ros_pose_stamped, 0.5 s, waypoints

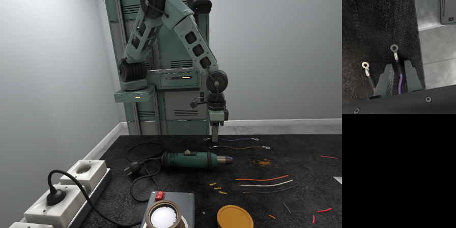R 475 273 893, -1 -4 -100, -100 -1 1, 22. Camera 1116 215 1238, -92 -16 -35, -14 99 -8
pose: {position: {x: 0.4750, y: 0.2734, z: 0.8933}, orientation: {x: 0.711, y: -0.703, z: 0.011, w: 0.014}}
gripper: {position: 0.0223}

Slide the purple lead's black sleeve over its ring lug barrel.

pose: {position: {x: 0.4744, y: 0.2735, z: 0.8936}, orientation: {x: 0.711, y: -0.703, z: 0.011, w: 0.014}}
gripper: {position: 0.0073}
